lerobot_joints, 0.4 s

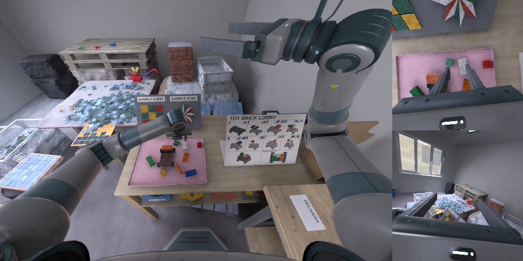R joints 65 30 -19 138 -120 77 28, 553 -62 629, 64 76 -7, 77 -64 8, 128. L joints 54 24 -67 105 -140 98 73, 634 94 91, 33 4 -94, 11 -99 0, 48. Torso joints 807. Head 0 47. Camera 137 -1 712, 68 0 -74, 0 -100 0
{"right_j1.pos": 64.9, "right_j2.pos": 29.6, "right_j3.pos": -19.1, "right_j4.pos": 138.1, "right_j5.pos": -119.9, "right_j6.pos": 76.8, "right_j7.pos": 27.8, "right_grip.pos": 100, "left_j1.pos": 54.0, "left_j2.pos": 24.2, "left_j3.pos": -66.8, "left_j4.pos": 104.6, "left_j5.pos": -140.0, "left_j6.pos": 97.9, "left_j7.pos": 72.6, "left_grip.pos": 38, "t1.pos": 807.4, "pan.pos": 0.1, "tilt.pos": 47.1}

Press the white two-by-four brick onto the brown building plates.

{"right_j1.pos": 64.9, "right_j2.pos": 29.6, "right_j3.pos": -19.1, "right_j4.pos": 138.2, "right_j5.pos": -119.9, "right_j6.pos": 76.8, "right_j7.pos": 27.8, "right_grip.pos": 100, "left_j1.pos": 52.2, "left_j2.pos": 21.6, "left_j3.pos": -68.7, "left_j4.pos": 100.1, "left_j5.pos": -143.5, "left_j6.pos": 94.7, "left_j7.pos": 73.3, "left_grip.pos": 38, "t1.pos": 807.5, "pan.pos": 0.1, "tilt.pos": 47.1}
